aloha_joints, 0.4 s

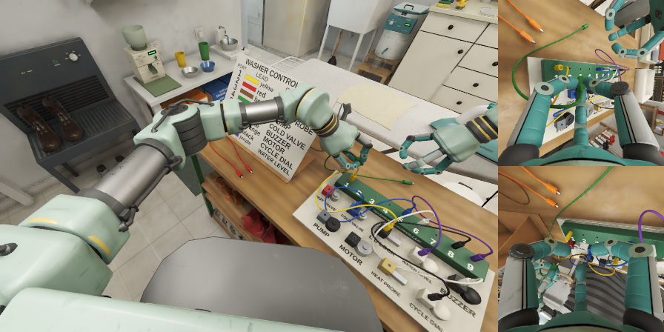R joints 74 63 -71 74 -101 105 -39, 513 -392 961, 1 52 -85, -97 -21 -14, 34, tips 0 -25 132, 21 12 133, -22 12 132. L joints 78 0 -82 76 -104 58 -37, 499 -250 979, -2 -73 -69, 0 -69 73, 7, tips 0 13 146, 11 -6 145, -7 -5 145. Torso joints 379. Base. Camera 102 5 1408, 62 8 -78, 12 -99 0
[1.358, -0.006, -1.435, 1.322, -1.808, 1.019, -0.640, 0.05, 0.000, 0.013, 0.146, 0.011, -0.006, 0.145, -0.007, -0.005, 0.145, 1.286, 1.098, -1.232, 1.288, -1.755, 1.825, -0.672, 0.24, 0.000, -0.025, 0.132, 0.021, 0.012, 0.133, -0.022, 0.012, 0.132, 0.379, 0.000, 0.000, 0.000]

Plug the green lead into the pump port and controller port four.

[1.359, -0.006, -1.435, 1.324, -1.810, 1.020, -0.636, 0.15, 0.000, -0.012, 0.131, -0.018, 0.013, 0.121, 0.019, 0.012, 0.123, 1.405, 1.004, -1.416, 1.230, -2.221, 1.870, -0.102, 0.24, 0.000, -0.025, 0.132, 0.022, 0.012, 0.132, -0.022, 0.013, 0.132, 0.379, 0.000, 0.000, 0.000]
